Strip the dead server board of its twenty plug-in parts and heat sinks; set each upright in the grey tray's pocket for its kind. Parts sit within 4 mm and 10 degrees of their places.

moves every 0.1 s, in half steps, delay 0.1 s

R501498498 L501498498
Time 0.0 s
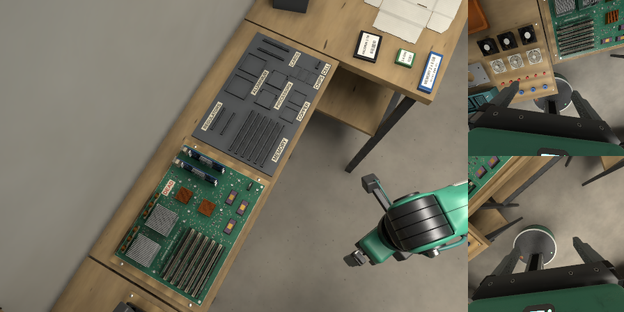C570 R569696276501600500581499559110e657654299 L474691229500600501580500560110e429648149

B501497503
B505491510
B509482519
B514473529
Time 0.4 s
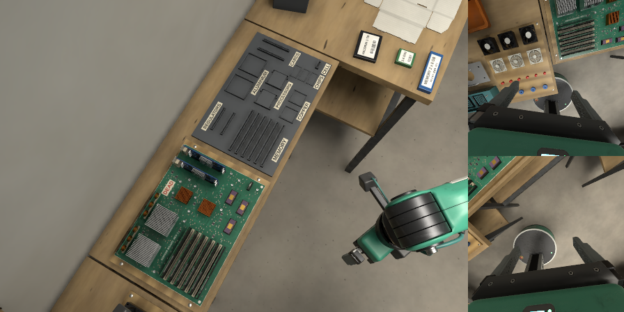C570 R567696279501600501579499562110e655654306 L474691229500600501578500562110e431648148

B518466538
B522459546
B526452553
B529448558
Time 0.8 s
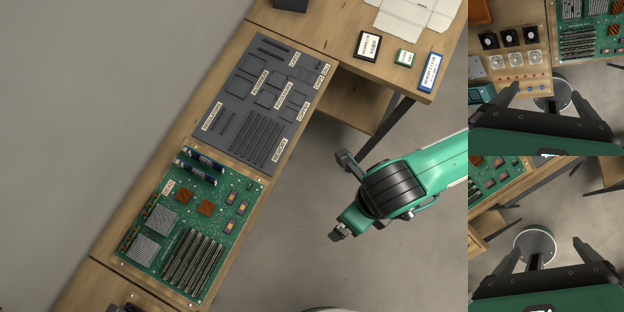C570 R559696292501600500571499570110e646654324 L473691231500600500571500571110e438648146

B531445562
B532443564
B533442565
B532443564
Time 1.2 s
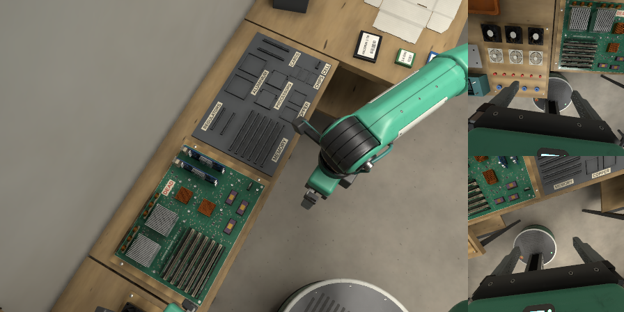C570 R544696310500600500556500583110e623654357 L470691234500600500556500583110e453648143

B531444563
R501498496 B529447560
B527451555
B524457548
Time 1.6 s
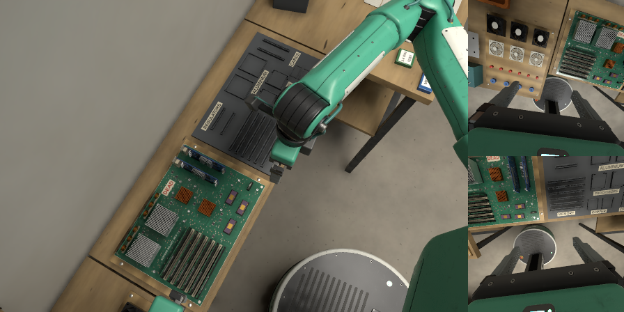C570 R525696324500600500539500592110e594654386 L468691236500600500539500592110e468648144

B520464540
B515471531
B510479523
B506488514
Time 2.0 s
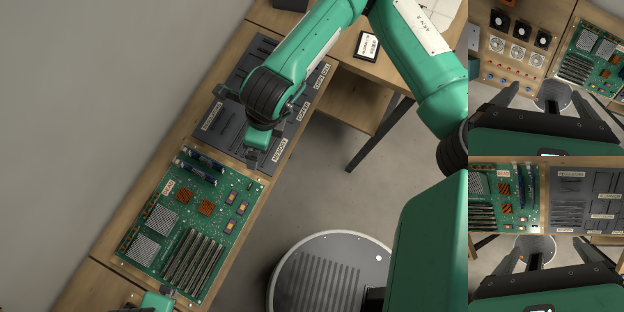C570 R513696332500600500529500596110e571654402 L466691238500600500528500596110e477648146

hold
hold
hold
hold
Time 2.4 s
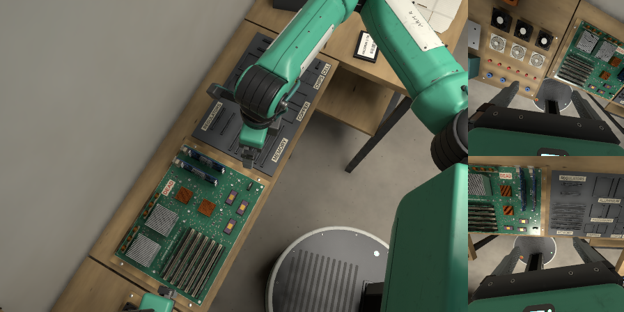C570 R511696332500600500527499596110e567654405 L466691237500600500527500596110e479648146

hold
R480500502500502500500 L497498479
R456498503500506500500 L491498451
R429498501500510500500 L484498429
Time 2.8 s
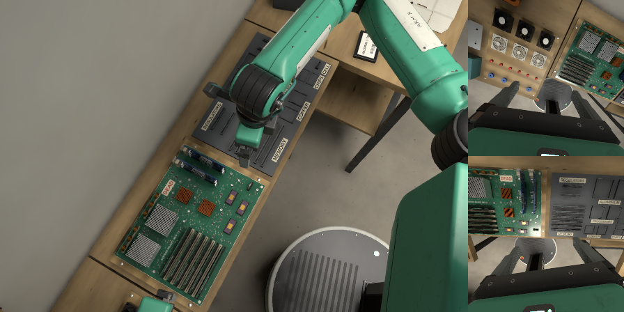C570 R508696333500600500528500596110e566654404 L465691234500600500527500596110e480648144

R411502504502512501500 L481500417
R410520505502512501500 L481500414
R415544508500512500460 L481498414
R437570507499512502460 L483498418e545498446
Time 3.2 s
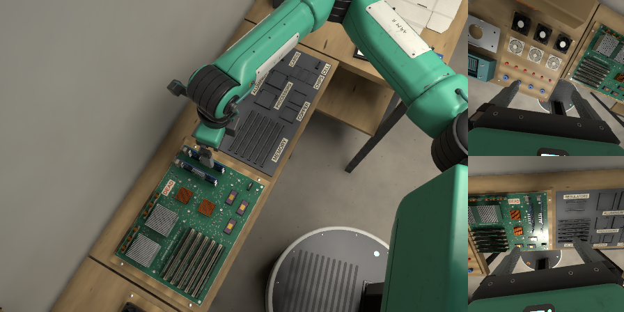C570 R489699334501600500537499593110e555655399 L460691216500600501527500596110e489649131

R459588505500512503460 L485498425e543494452
R480590502502512501460 L489496444e531500466
R492578501502512501460 L494496466
R497558500500508503473 L497498485
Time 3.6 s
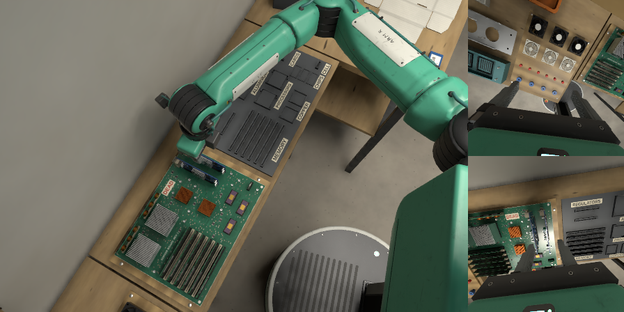C570 R480720334501600501546499589028e550665395 L457691201500600501527500596110e499649119

R502534501499504502500
R503516503
L504498501
hold
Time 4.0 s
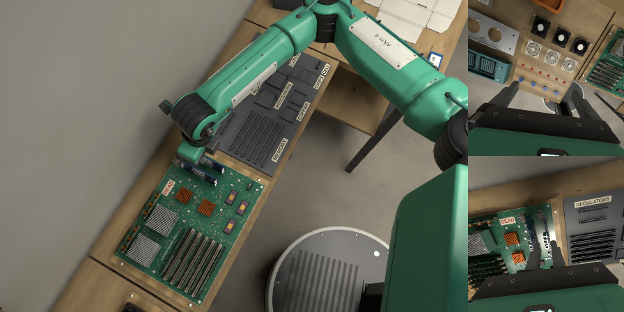C570 R480725335501600500548500588021e551667395 L456691201500600500527500596110e499649119

hold
hold
R503498500
hold
R504496498 L504496501
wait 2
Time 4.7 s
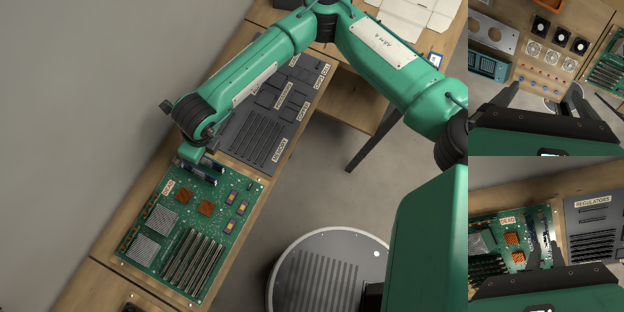C570 R480724334500600500548500588021e551667395 L457691201500600500527500596110e499649119

hold
R502514501
R502530501
R502536501
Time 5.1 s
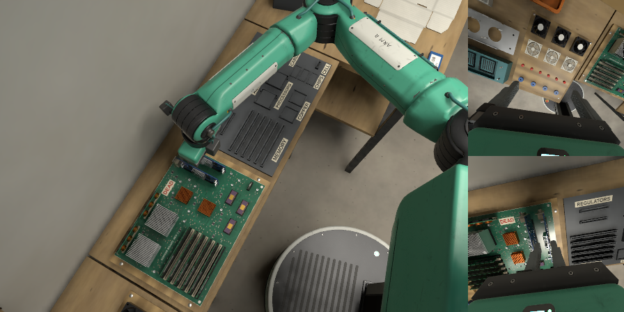C570 R480728334501600500548500588021e551669395 L457691201500600500527500596110e499649119

R502532501
R502524501e497504497
R502516501
R502506501
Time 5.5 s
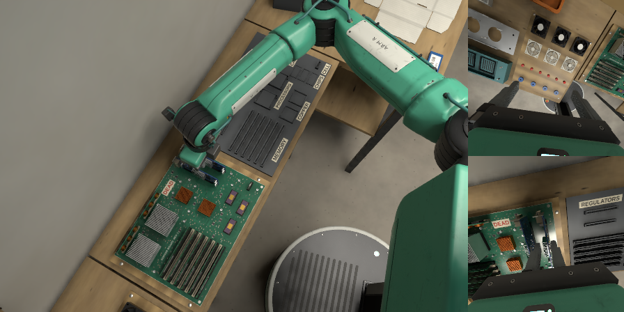C570 R480733335501600500548500588021e551670394 L457691201500600500527500596110e499649119

hold
hold
R503498500502500501479
hold
